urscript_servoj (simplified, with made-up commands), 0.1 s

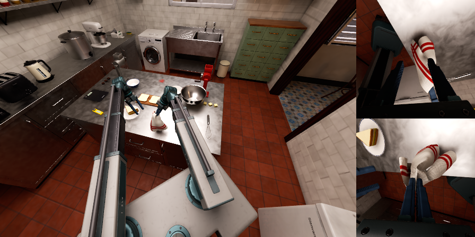R joints 12 53 55 25 -80 -137, 610 -190 223, 26 38 -89, -79 -45 -42, 2. L joints -15 185 186 19 -107 -131, 707 -86 220, -37 -22 -90, 51 -86 0, 50. Torso joints 846. Camera 29 -38 891, 54 -31 -78, -49 -87 0
right: servoj([0.2159, 0.053, 0.055, 0.4444, -1.3957, -2.3921])
right: rq_move(247)
left: servoj([-0.2658, 0.185, 0.186, 0.3340, -1.8760, -2.2915])
left: rq_move(94)
set_torso([0.846])

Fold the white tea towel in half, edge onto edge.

right: servoj([0.2183, 0.058, 0.060, 0.5285, -1.4422, -2.6361])
right: rq_move(241)
left: servoj([-0.2559, 0.190, 0.191, 0.3385, -1.9152, -2.3466])
